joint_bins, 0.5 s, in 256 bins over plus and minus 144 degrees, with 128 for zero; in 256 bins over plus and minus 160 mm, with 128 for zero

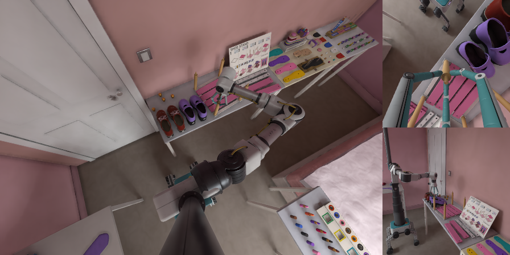R joints 58 81 -64 118 82 -86 27, 450 -461 204, 0 0 -100, 99 15 0, 21, tips 0 -17 198, 15 8 199, -15 8 199. Torso joints 431. Base. Camera 31 -36 1169, 32 -15 -93, -44 -90 0

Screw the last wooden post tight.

127 128 130 128 128 128 163 10 128 128 128 128 128 128 128 128 128 128 128 128 128
